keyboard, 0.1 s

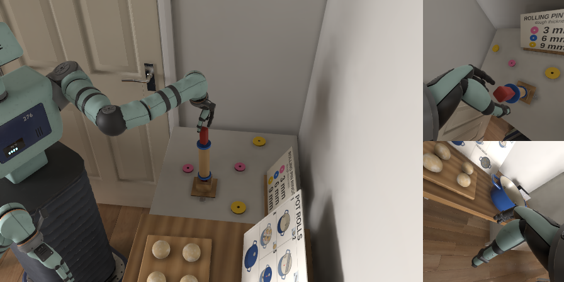R -423 1021 546, 0 100 0, 81 0 -59, 81, tips 13 -10 103, 18 89 104, 3 90 105. L -23 928 1056, -17 94 -30, -48 -35 -80, 37, tips 13 -6 105, 13 -73 106, 6 -37 62. Base. Camera 1262, 0 69 73, 100 0 0

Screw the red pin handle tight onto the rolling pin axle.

L> a1 q13
